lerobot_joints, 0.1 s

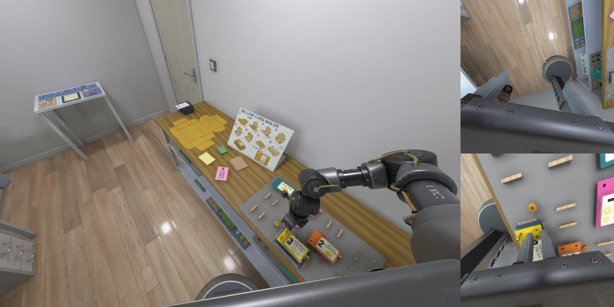R joints 67 47 -110 118 -63 -31 -54, 346 -300 109, 1 0 -100, 51 -86 0, 16. L joints -1 134 11 121 -71 41 134, 348 468 570, 0 0 -100, 0 -100 0, 110. Torso joints 922. Base. Head -7 46. Camera 130 -10 819, 69 -9 -72, -12 -99 0
{"right_j1.pos": 67.0, "right_j2.pos": 47.0, "right_j3.pos": -109.8, "right_j4.pos": 118.4, "right_j5.pos": -63.4, "right_j6.pos": -30.9, "right_j7.pos": -54.0, "right_grip.pos": 15, "left_j1.pos": -0.7, "left_j2.pos": 133.9, "left_j3.pos": 11.5, "left_j4.pos": 121.4, "left_j5.pos": -70.6, "left_j6.pos": 41.4, "left_j7.pos": 133.7, "left_grip.pos": 100, "t1.pos": 921.9, "forward.pos": 0.0, "left.pos": 0.0, "turn_left.pos": 0.0, "pan.pos": -7.1, "tilt.pos": 45.9}

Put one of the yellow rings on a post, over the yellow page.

{"right_j1.pos": 65.5, "right_j2.pos": 47.4, "right_j3.pos": -110.2, "right_j4.pos": 118.3, "right_j5.pos": -62.2, "right_j6.pos": -32.0, "right_j7.pos": -57.4, "right_grip.pos": 9, "left_j1.pos": -0.8, "left_j2.pos": 133.9, "left_j3.pos": 11.5, "left_j4.pos": 121.3, "left_j5.pos": -70.6, "left_j6.pos": 41.3, "left_j7.pos": 133.7, "left_grip.pos": 100, "t1.pos": 922.5, "forward.pos": 0.0, "left.pos": 0.0, "turn_left.pos": 0.0, "pan.pos": -7.1, "tilt.pos": 45.9}
